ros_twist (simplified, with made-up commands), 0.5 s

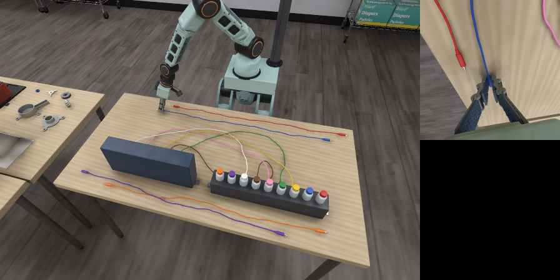R 251 -425 23, 3 -32 -95, 100 8 0, 11. Base. Camera 1171 133 936, -63 -19 -75, -26 96 -3

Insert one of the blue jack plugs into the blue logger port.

twist: {linear: {x: 0.011, y: 0.009, z: 0.081}, angular: {x: 0.01, y: 0.01, z: 0.22}}
gripper: {position: 0.000}
cmd_vel: {linear: {x: 0.000, y: 0.000}, angular: {z: 0.000}}
